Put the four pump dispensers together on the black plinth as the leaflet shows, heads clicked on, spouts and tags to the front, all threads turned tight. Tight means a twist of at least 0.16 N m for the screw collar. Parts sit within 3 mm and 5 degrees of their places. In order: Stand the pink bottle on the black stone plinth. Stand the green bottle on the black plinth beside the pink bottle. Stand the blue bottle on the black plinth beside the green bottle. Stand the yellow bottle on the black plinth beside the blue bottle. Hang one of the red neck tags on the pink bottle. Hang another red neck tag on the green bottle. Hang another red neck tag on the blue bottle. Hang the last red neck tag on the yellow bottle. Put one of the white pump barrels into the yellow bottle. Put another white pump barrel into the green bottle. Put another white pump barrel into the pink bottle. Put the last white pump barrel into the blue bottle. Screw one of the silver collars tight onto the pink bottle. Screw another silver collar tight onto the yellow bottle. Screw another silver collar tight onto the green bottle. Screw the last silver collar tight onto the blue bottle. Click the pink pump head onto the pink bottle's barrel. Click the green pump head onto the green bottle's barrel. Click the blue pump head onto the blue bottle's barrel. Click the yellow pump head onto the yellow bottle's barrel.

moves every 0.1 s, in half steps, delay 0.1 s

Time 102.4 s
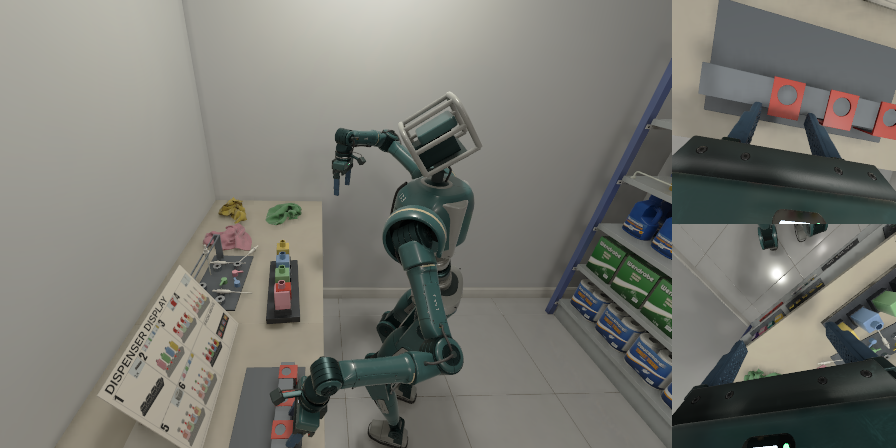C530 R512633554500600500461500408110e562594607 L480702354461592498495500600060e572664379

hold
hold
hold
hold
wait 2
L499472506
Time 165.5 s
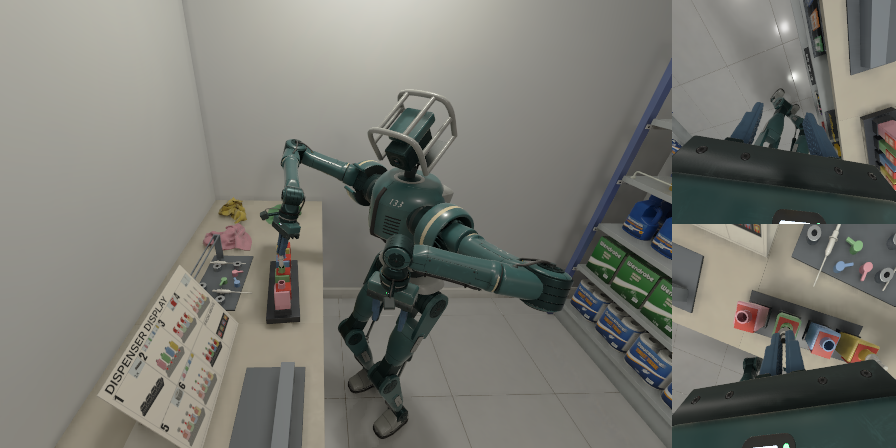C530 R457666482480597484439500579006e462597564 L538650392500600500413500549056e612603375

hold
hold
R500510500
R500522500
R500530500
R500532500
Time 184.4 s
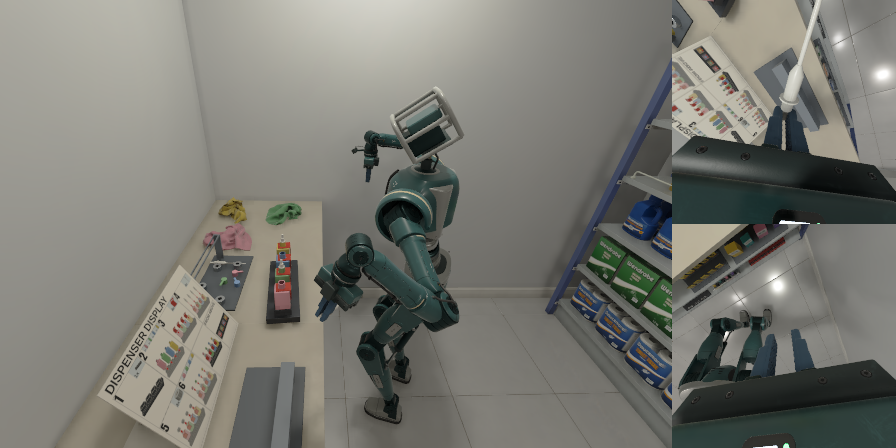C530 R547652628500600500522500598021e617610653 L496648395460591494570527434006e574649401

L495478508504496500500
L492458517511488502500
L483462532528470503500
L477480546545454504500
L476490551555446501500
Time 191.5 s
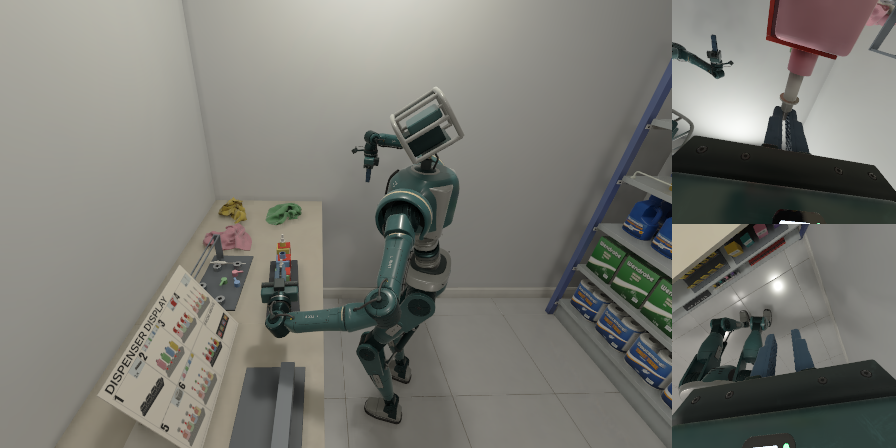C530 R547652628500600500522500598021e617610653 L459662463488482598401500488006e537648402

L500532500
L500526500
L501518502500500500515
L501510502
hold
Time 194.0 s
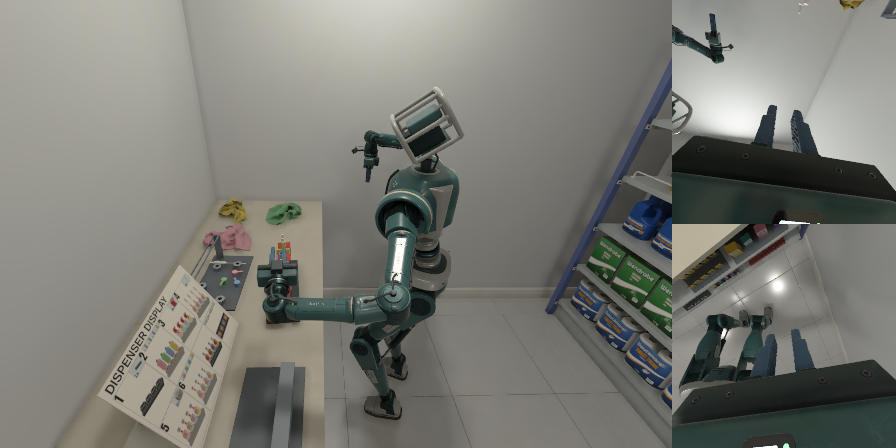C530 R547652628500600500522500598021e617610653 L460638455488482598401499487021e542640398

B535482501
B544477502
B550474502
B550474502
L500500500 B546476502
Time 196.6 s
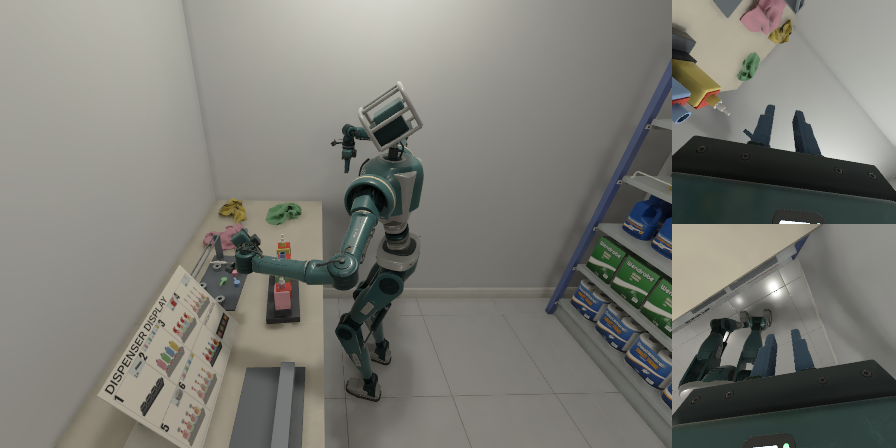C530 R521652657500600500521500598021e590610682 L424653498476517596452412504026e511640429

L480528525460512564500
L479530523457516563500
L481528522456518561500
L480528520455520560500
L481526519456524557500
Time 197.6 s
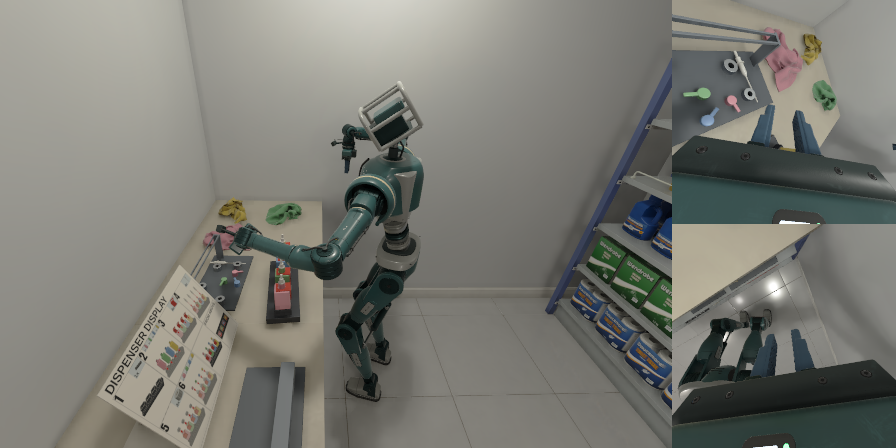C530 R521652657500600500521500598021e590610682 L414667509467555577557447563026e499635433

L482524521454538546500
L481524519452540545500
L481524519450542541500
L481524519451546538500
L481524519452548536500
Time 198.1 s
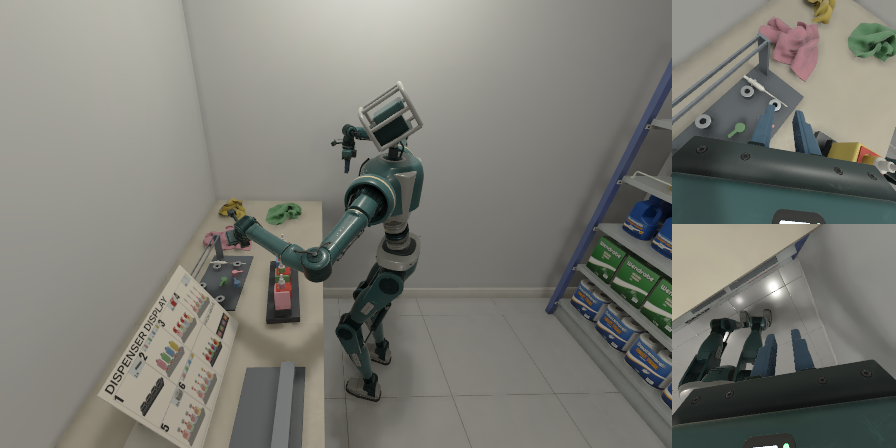C530 R521652657500600500521500598021e590610682 L410674514465572560588504546026e491643440

L481526519452550533500
L482524521451552531500
L481524522452554528500
L481524522452554526500
L480526520452556521500
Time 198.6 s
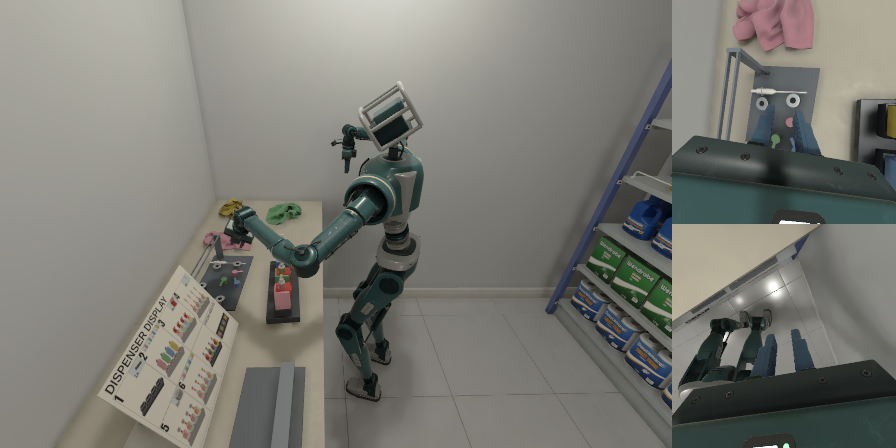C530 R521652657500600500521500598021e590610682 L405681520465584541590542492026e481648450

L481526522452558518500
L481526522453558516500
L481526522452558514500
L479528523452560510500
L477530524452562507500
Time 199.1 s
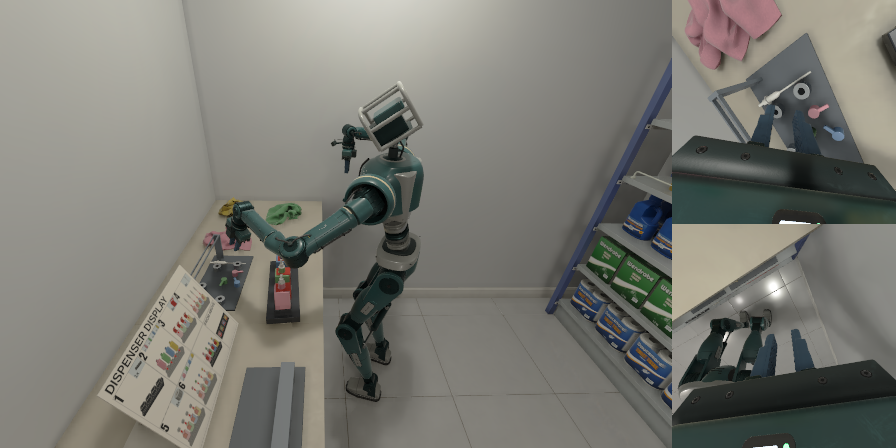C530 R521652657500600500521500598021e590610682 L399688525466592520563538432026e471648463

L476534525454562503500
L476538525455562500500
L480540520463548498500
L484542512477528498500
L492532505491512501500
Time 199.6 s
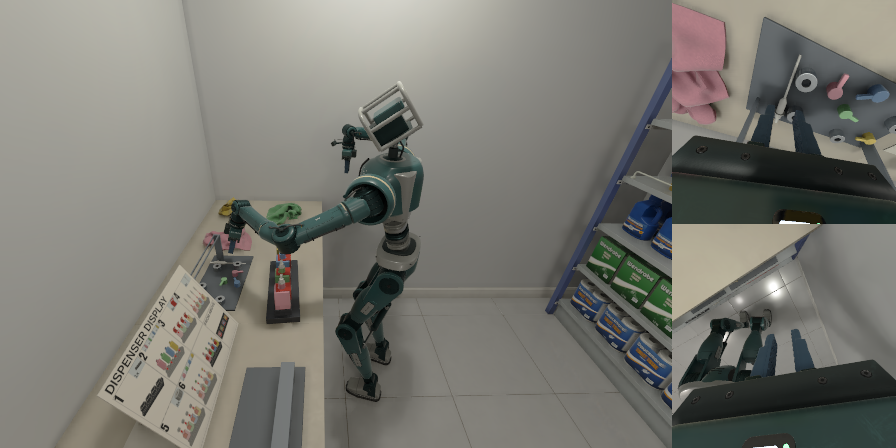C530 R521652657500600500521500598021e590610682 L393698532469595499516504401026e463647480

L498514501498504501500
L500502500
hold
hold
L498518494503498501500
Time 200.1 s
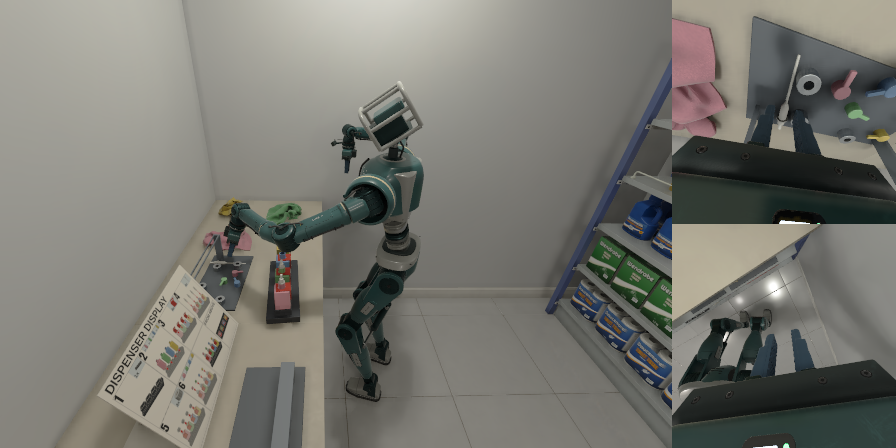C530 R521652657500600500521500598021e590610682 L392702533469595497510500401026e463647483

L498536489504496500500
L496548490504496500500
L493548497
L494540499
L497528499
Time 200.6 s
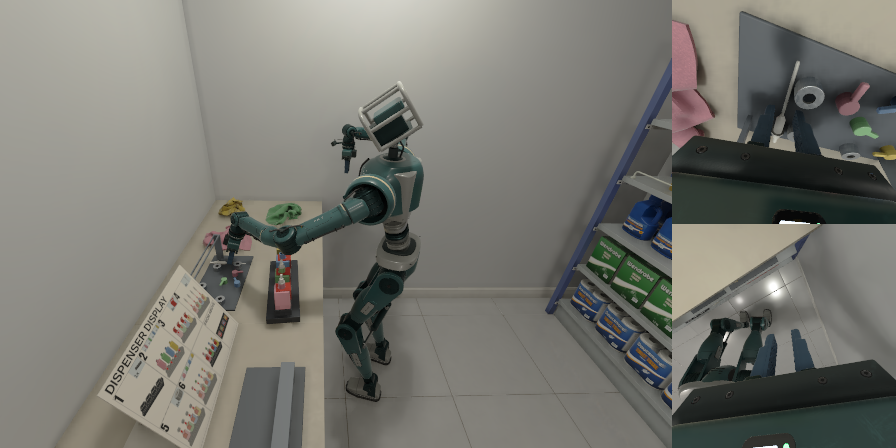C530 R521652657500600500521500598021e590610682 L391712531469595498513502401026e464651483

L497514499
hold
L500500500
L500500500500500500473
L500500500
hold
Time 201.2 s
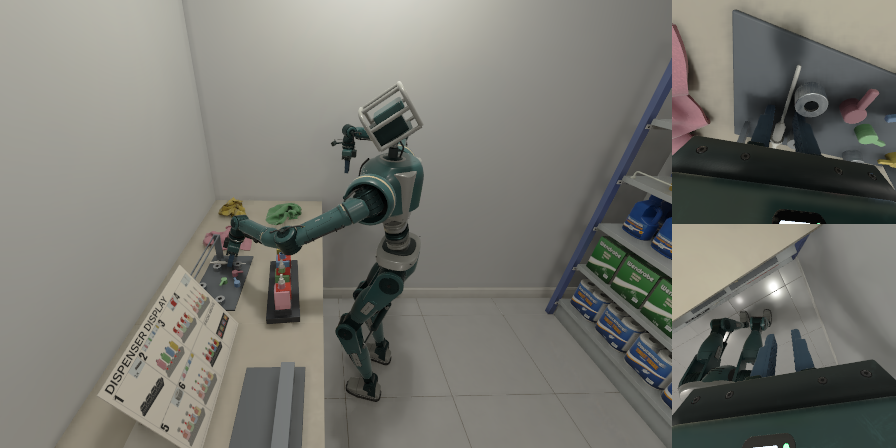C530 R521652657500600500521500598021e590610682 L390715531469595498513502401026e465652485

hold
hold
hold
hold
hold
L500474500500496500500
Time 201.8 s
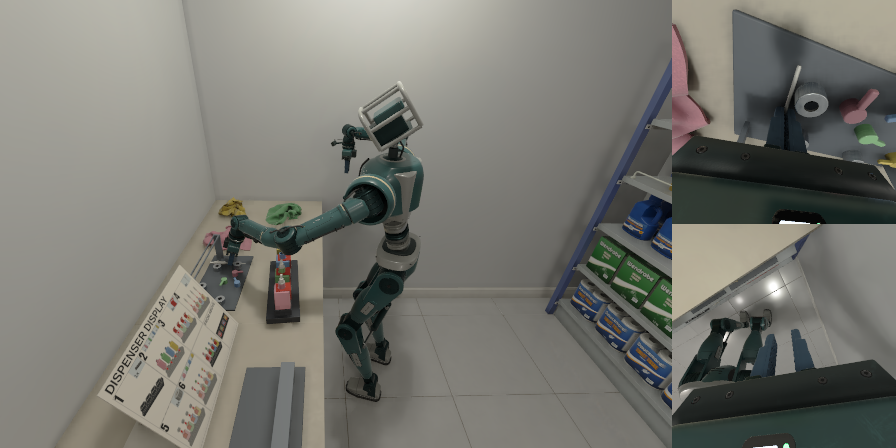C530 R521652657500600500521500598021e590610682 L390715531469595498513502401003e465652485

L501446497503490501500
L507426481511474498500
L520430461517454494500
L532452435522440490500
L541480412523434488500
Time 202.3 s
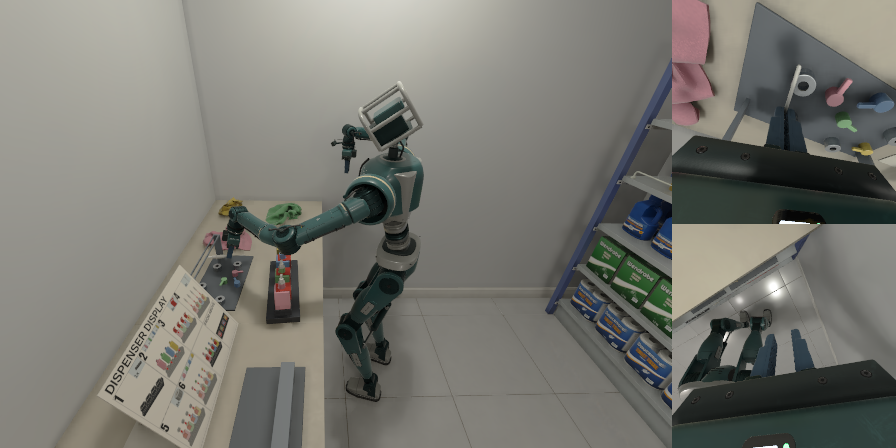C530 R521652657500600500521500598021e590610682 L392701527471596499531509405003e464648478

L545498403523430488500
L544502405520426487500
L542502409519426485500
L542502414517426486500
L541502415517426486500
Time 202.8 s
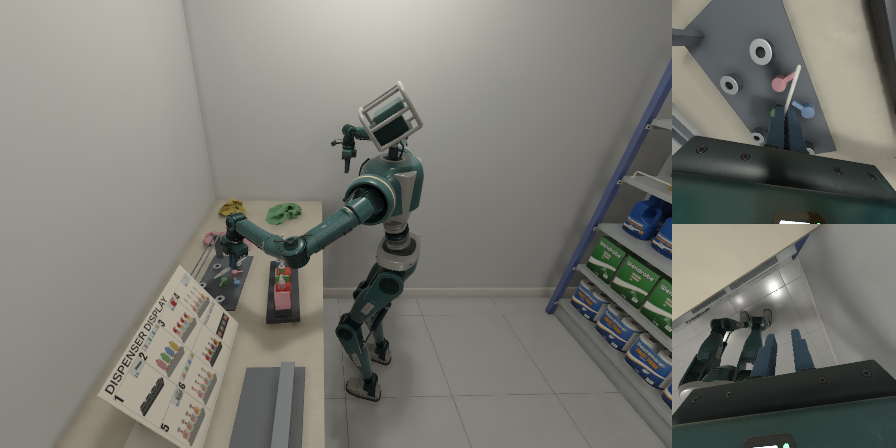C530 R521652657500600500521500598021e590610682 L403699503481598504582518446003e474646457

L540502418516424485500
L538500421514424484500
L538502421511426484500
L538502421510426482500
L538500421510424482500
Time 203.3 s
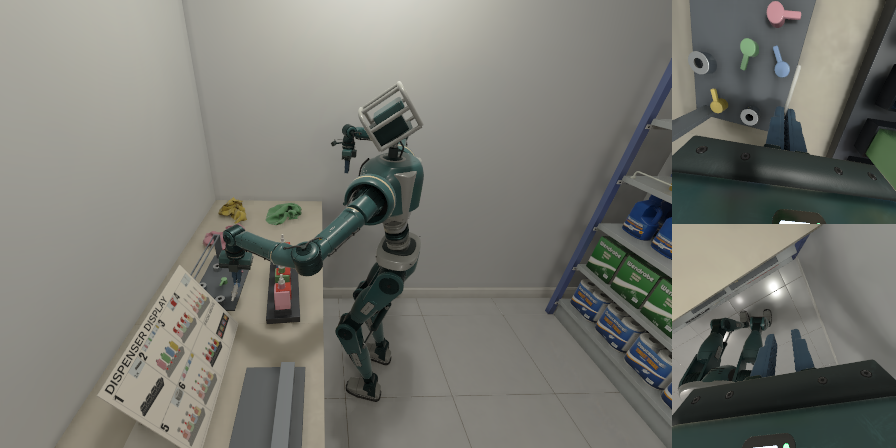C530 R521652657500600500521500598021e590610682 L414699482490599508599508513003e485640443

L537500424507424481500
L539500423504426481500
L538500421503426479500
L538500421503426479500
L539500420500426478500
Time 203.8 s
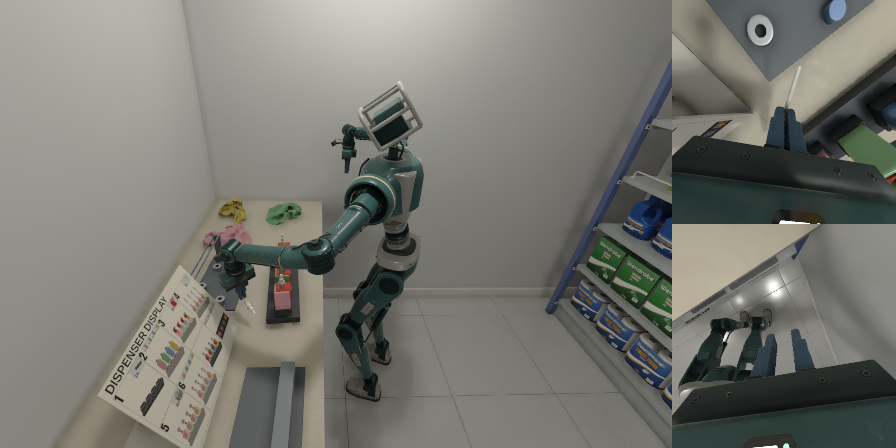C530 R521652657500600500521500598021e590610682 L424699462501599513568490573003e494631434

L540500418499426479500
L541500415498426478500
L542500414495428477500
L544498413494428475500
L545500410492428477500
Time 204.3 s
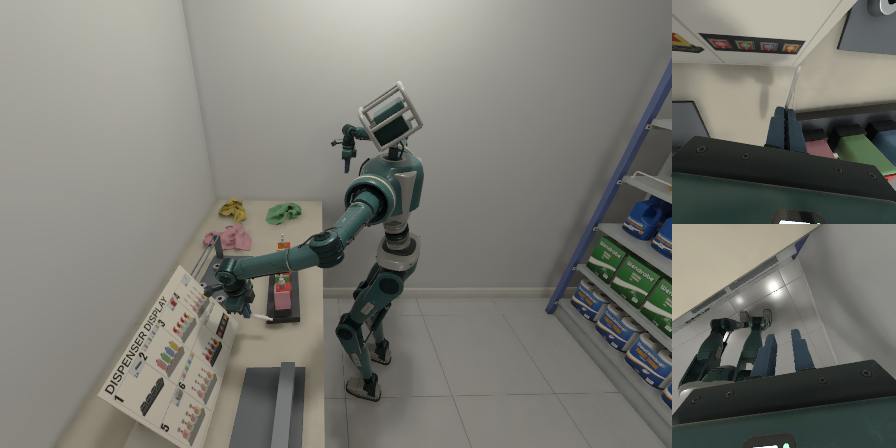C530 R521652657500600500521500598021e590610682 L434699440511598517504483598003e499622431

L546506404491430475500
L544518408491434475500
L531550437490440478500
L517576468490450480500
L507576488492470488500
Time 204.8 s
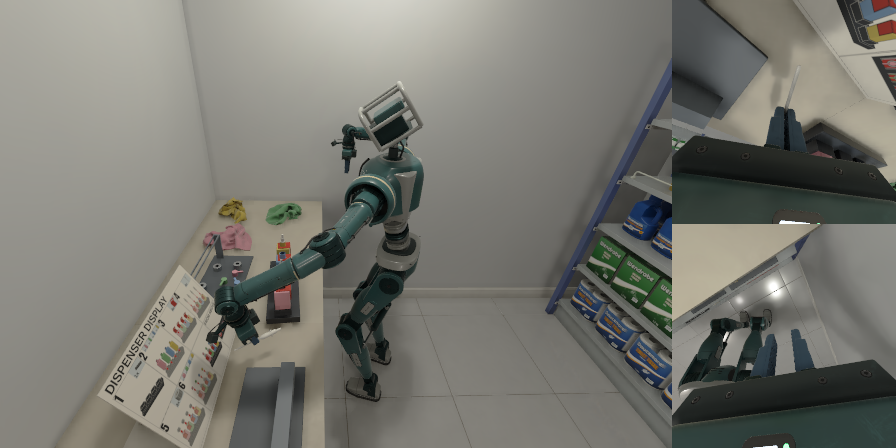C530 R521652657500600500521500598021e590610682 L445703417520596521442494581003e499625431

L502556499495488496500
L500530500497498499500
L498510501
hold
hold
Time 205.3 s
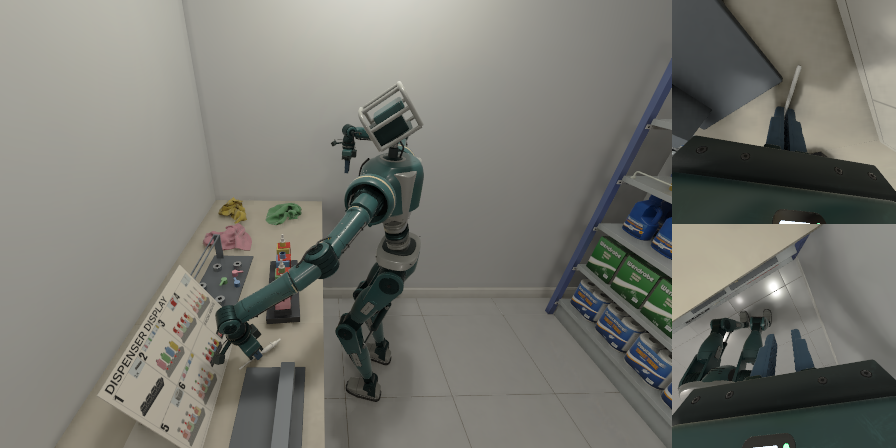C530 R521652657500600500521500598021e590610682 L446716415523595521431500572003e496635434

hold
hold
hold
L500500500500500500519
hold
hold
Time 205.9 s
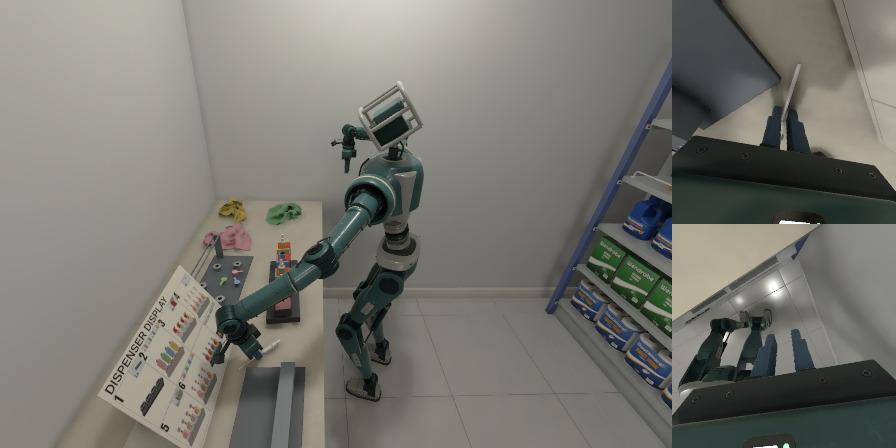C530 R521652657500600500521500598021e590610682 L446716416523595521431500572013e496635434

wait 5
L502500499
hold
hold
hold
L501476502
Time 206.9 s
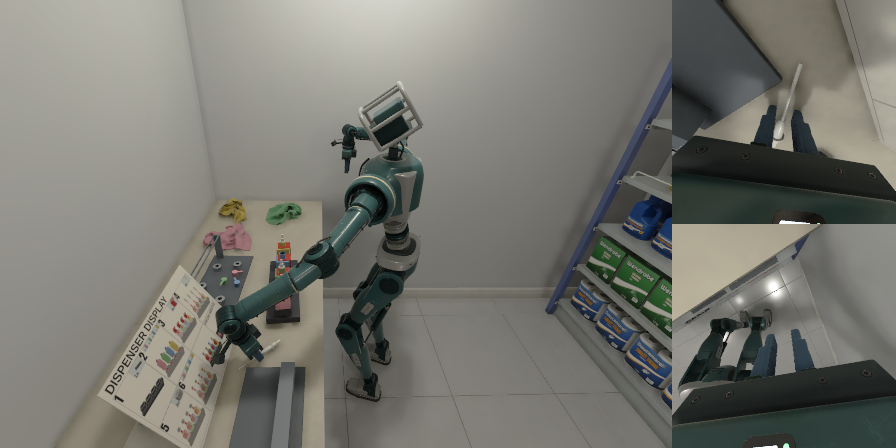C530 R521652657500600500521500598021e590610682 L446716415523595521431500572022e496635434

L504456502499500503500
L513452506494498513500
L521464515492496524500
L530470521489494528500
L532474525485494533492e540372503
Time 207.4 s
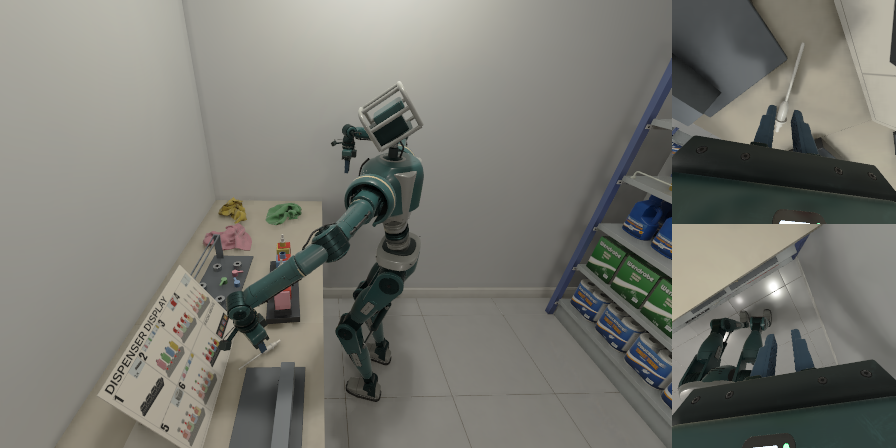C530 R521652657500600500521500598021e590610682 L449706418511598517430496571022e502617429

L536476527482494542500
L540478529479492549500
L541482531481492548500
L539488535483494544500
L533492533486494537500
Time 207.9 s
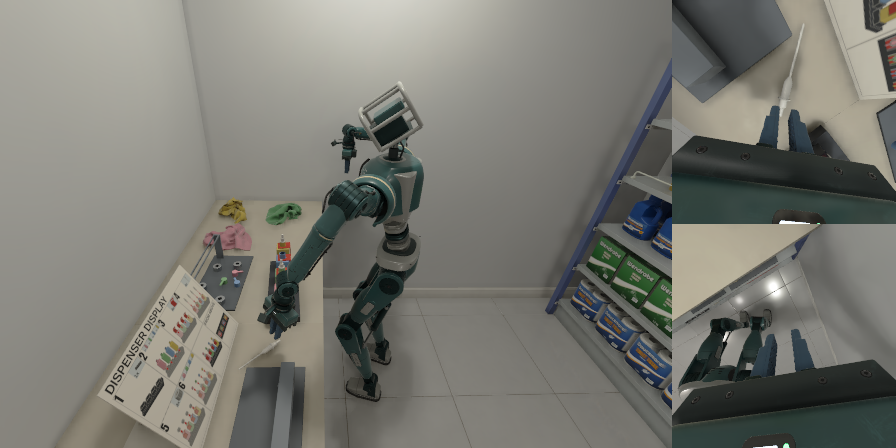C530 R521652657500600500521500598021e590610682 L459701425472596499430481569014e512586433

L522508524492496524500
L508522512
L499522503500500504500
hold
hold
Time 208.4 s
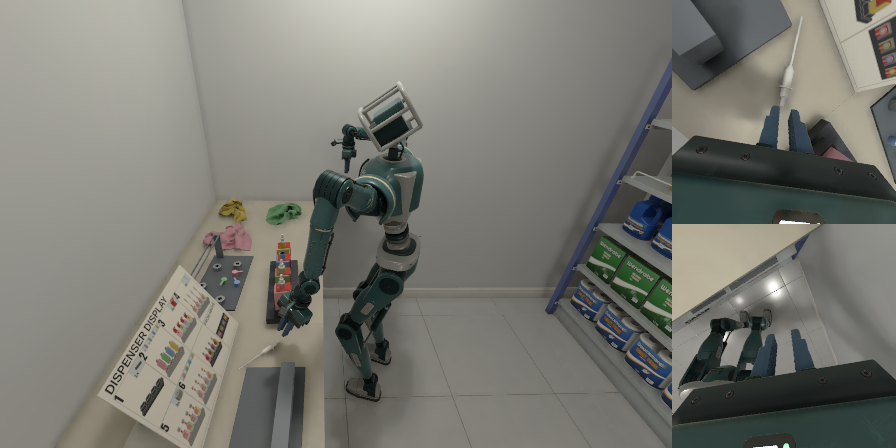C530 R521652657500600500521500598021e590610682 L463704429458591493432474568014e502581440

L498498501
hold
hold
hold
L494516502500502500500
L489534505500504500500
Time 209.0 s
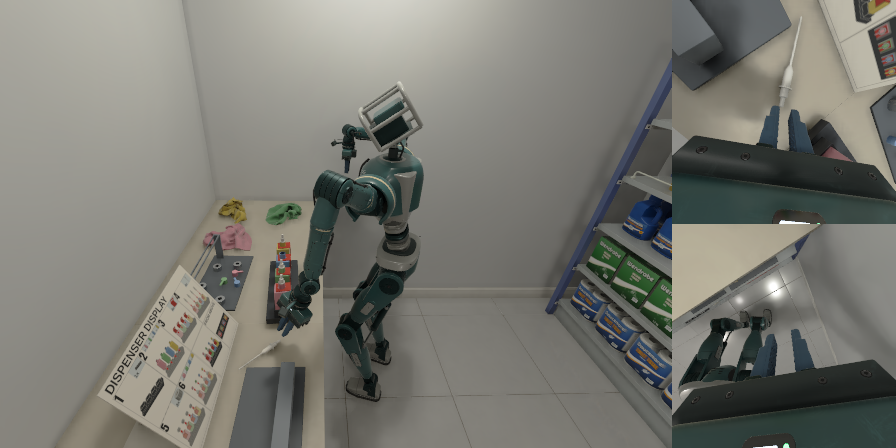C530 R521652657500600500521500598021e590610682 L462704429458590493432474569014e503582440

L488546503
L490544499
L493534500501500502500
L496524500
L497512499
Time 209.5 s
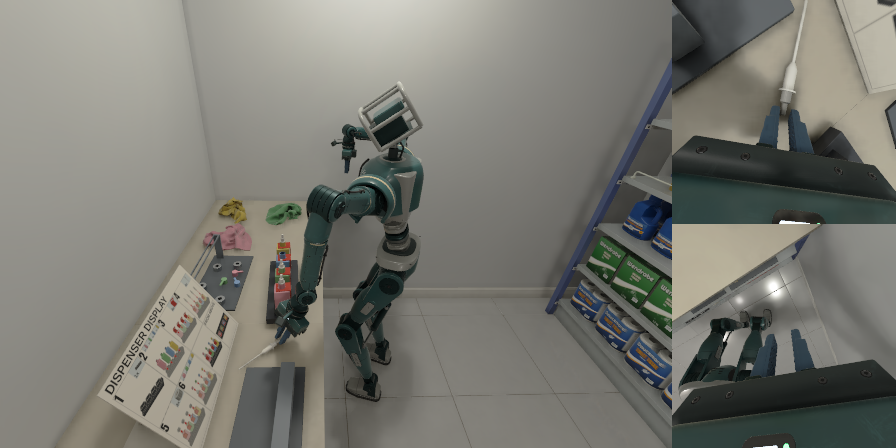C530 R521652657500600500521500598021e590610682 L460714430457590494433473569014e498591437

hold
hold
L500500500500500500486
hold
hold
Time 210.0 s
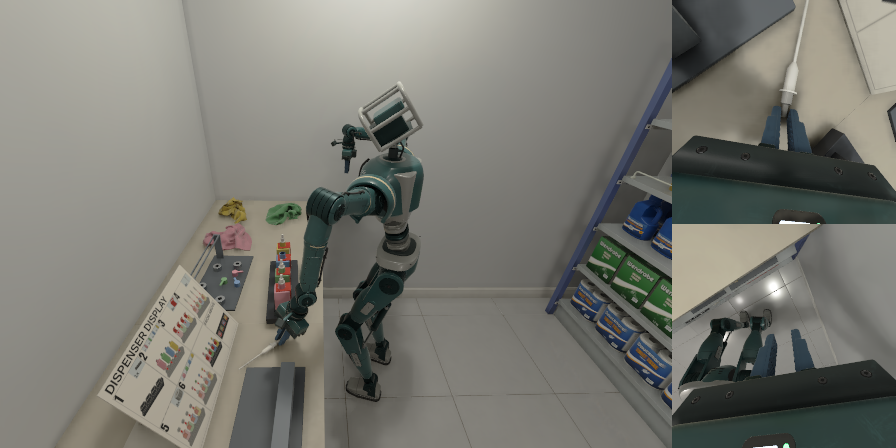C530 R521652657500600500521500598021e590610682 L459715430457590494433473569007e498592437

hold
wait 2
L500472500
L498444501503498501500
L498434504507496500500
L499438506513494501500
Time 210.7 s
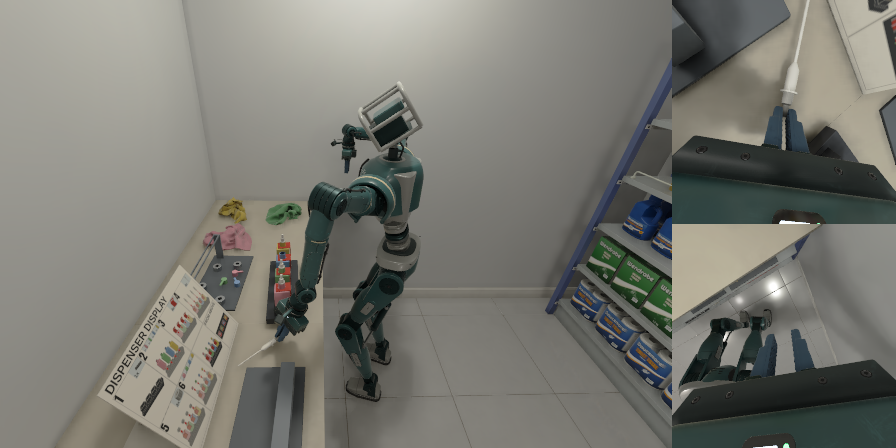C530 R520652657500600500521500598021e590610682 L459709430457590494433472569006e500587438

L498440501514494500500
L499440503515492502500
L498434504517490501500
L497428507520490502500
L497420507524488501500
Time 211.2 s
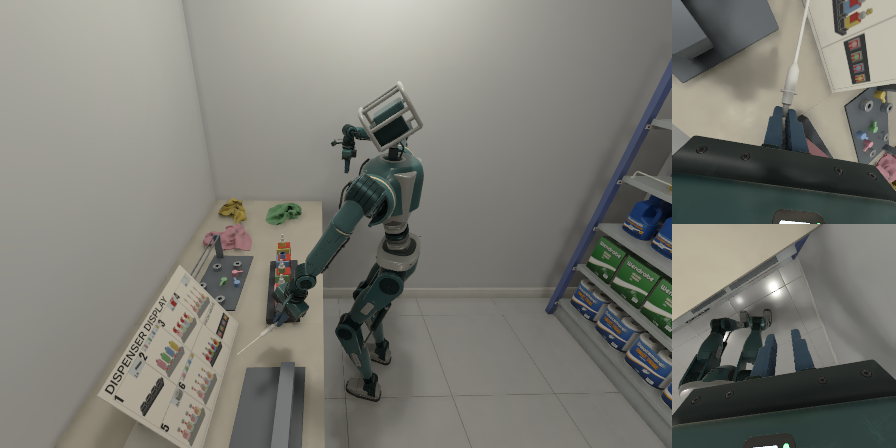C530 R521652657500600500521500598021e590610682 L459692430456590503429463560006e526582433

L497408507529486501500
L494398506533484500500e582514502
L497398507535484499500e564514504
L497402507536484496500e544508505
L497404507535484495500
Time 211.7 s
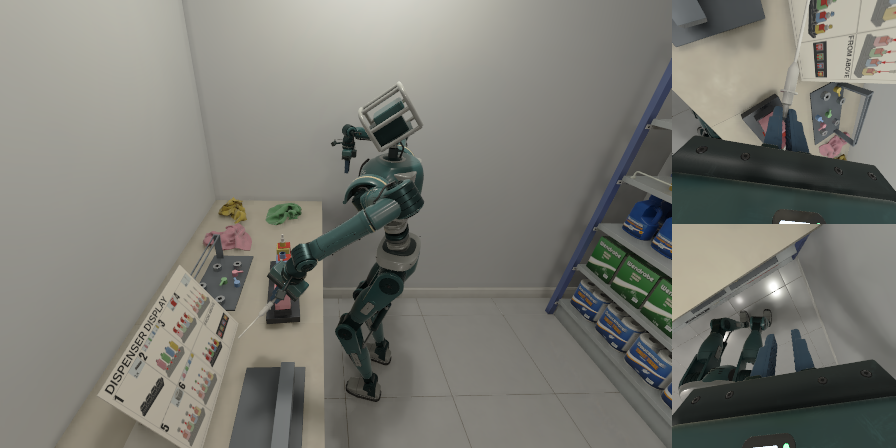C530 R521652657500600500521500598021e590611682 L459668432454587521422450538006e548584433

L499406510535484495500
L505410518536484494500
L512418533535484492500
L520434554534486490500
L529456572534486490500
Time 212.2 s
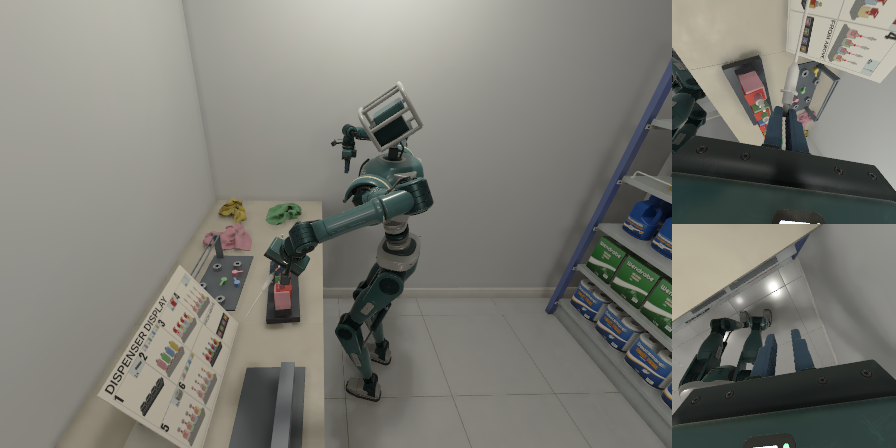C530 R521652657500600500521500598021e590611682 L460643436455579541416447510006e554582436

L533476581536486489500e543514508
L530490573530490491500e543542494
L517498541517496494500e525536491
L505500511e507516496
hold
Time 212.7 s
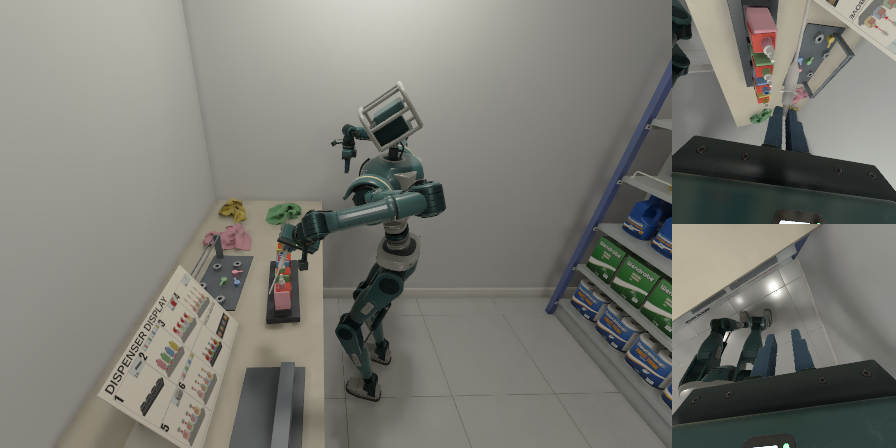C530 R521652657500600500521500598021e590610682 L468637453456570556412454488006e564586437

hold
hold
L515498535513496494500e522542490
L529496576526490488500e541590483
L534496594533490484500e543608482
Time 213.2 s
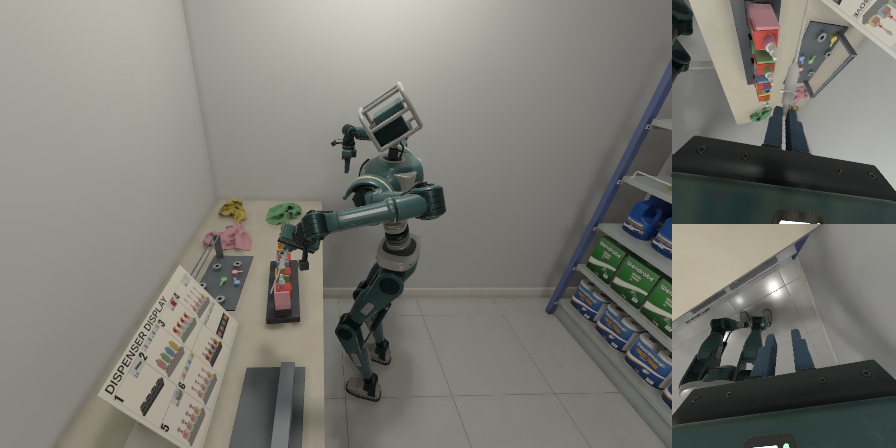C530 R520652657500600500521500598021e590611682 L469637456457569558411457485006e565589436

L531496597534490483500e523594488
L511496602533492481500e503558486
L489494606531492482500e475518483
L464496604531494482500
L444496595530494481500
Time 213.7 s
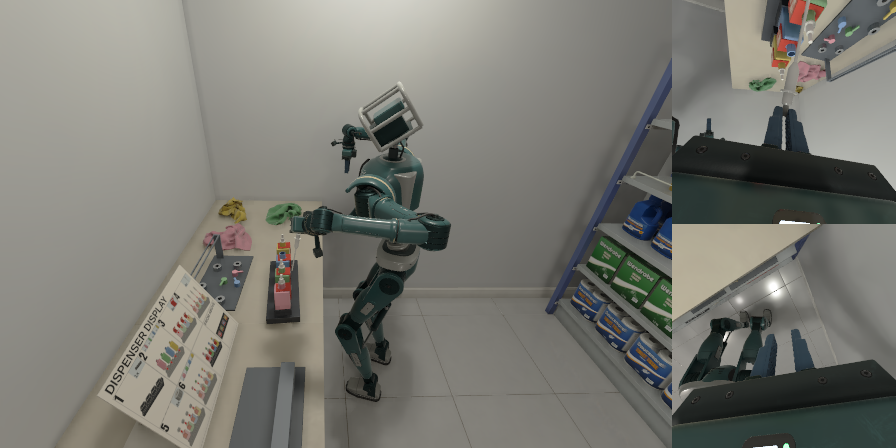C530 R521652657500600500521500598021e590611682 L473636482461555573408478467006e569608432

L431500585529496482500
L424504574524496485500
L432512546515496490500
L450514518e437512490
L471510502
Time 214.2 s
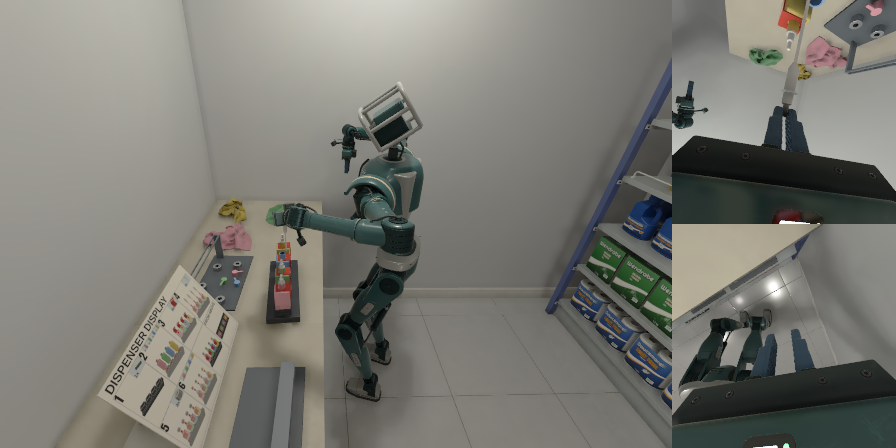C530 R520652657500600500521500598021e590611682 L457637503466543583407500462006e543606424

hold
L498502497500500500500
hold
hold
hold
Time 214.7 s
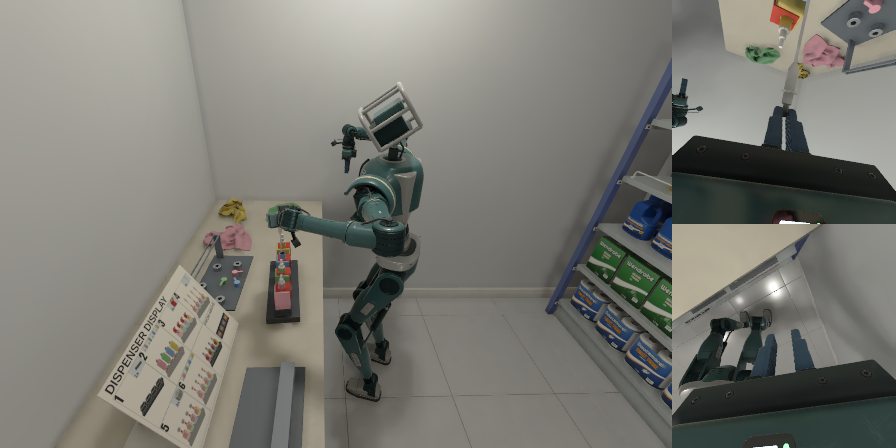C530 R521652657500600500521500598021e590611682 L453638503465542584408500461006e539608424

L502500511
L502504518
L500518514
L502534506
L501552502
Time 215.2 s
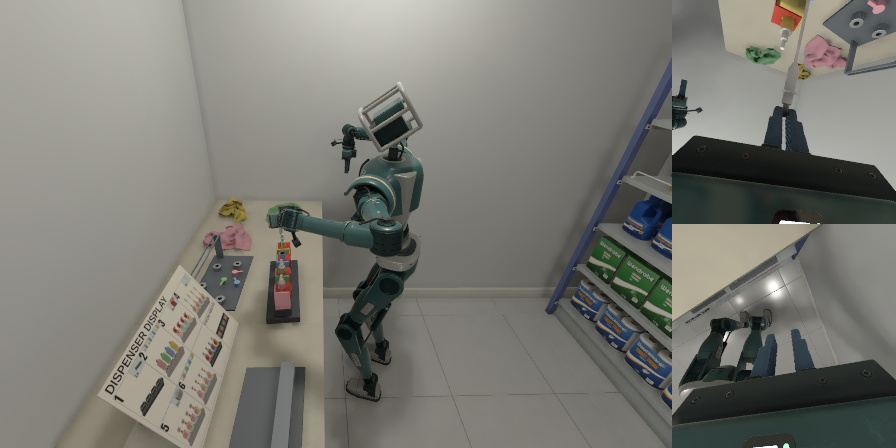C530 R521652657500600500521500598021e590611682 L453640506465542584408500462006e537607424

L502568499
L500576500
L501572502500500500500e483526496
L502558499
L502540499
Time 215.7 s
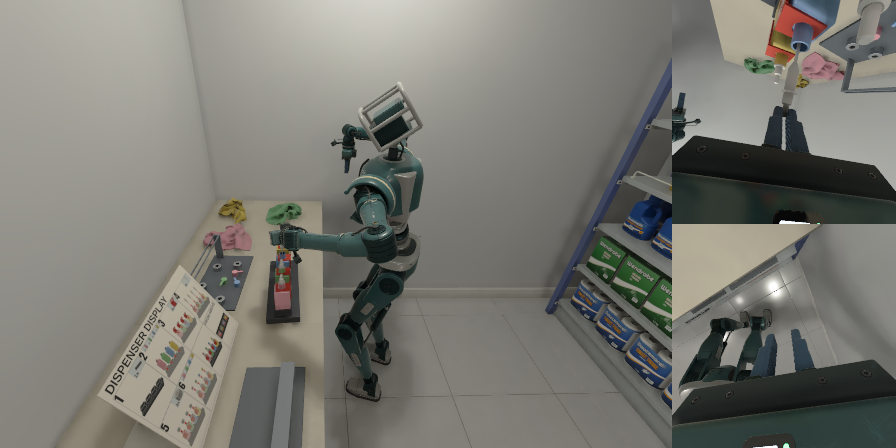C530 R521652657500600500521500598021e590611682 L453658506465542584408500462006e534612423

L502522499
L500508500
hold
hold
hold
L501510502
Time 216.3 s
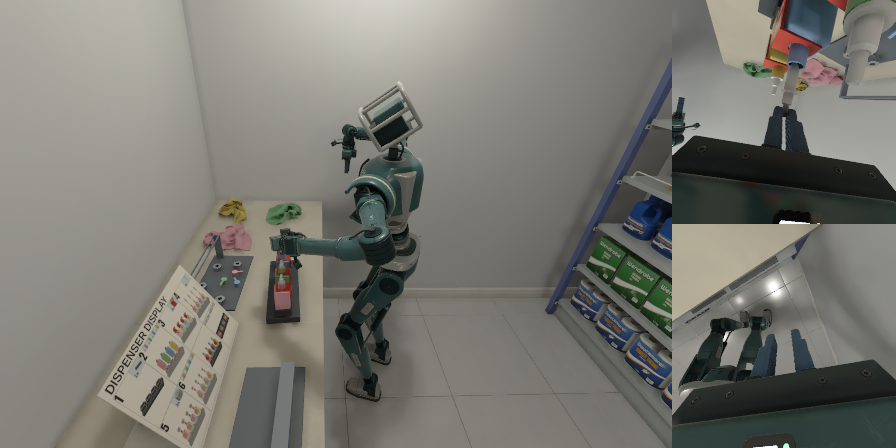C530 R521652657500600500521500598021e590611682 L453662505465542584408500461006e532613423

L501522502
L500530500
L499530498
L500526500
L500518500500500500516
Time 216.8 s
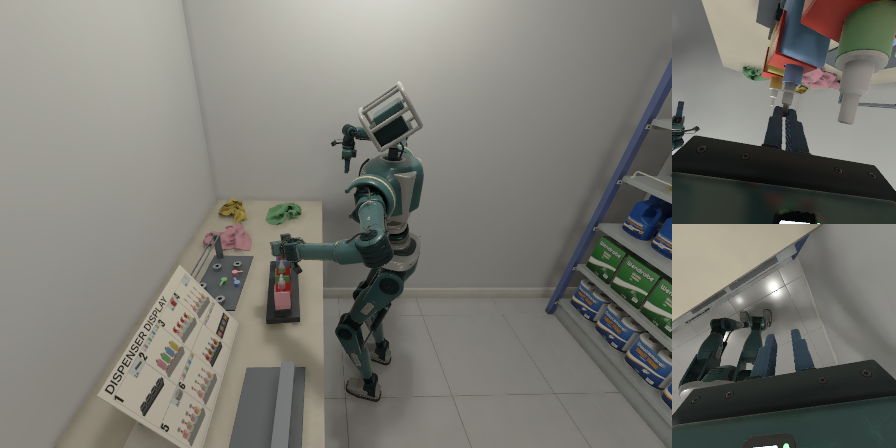C530 R521652657500600500521500598021e590611682 L453668505465542584408500461006e531615423

L500510500
hold
hold
hold
hold
L504478488
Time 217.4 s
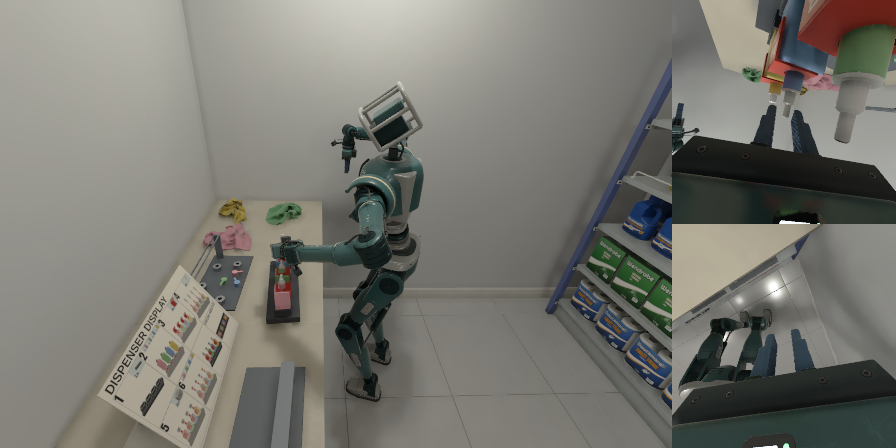C530 R521652657500600500521500598021e590610682 L453670506465542584408500461022e530616423

L503456472498500501500
L481442462487502501500
L452442457472504501530e488462503
L424456458461506501500e453472504
L409474458454508503500
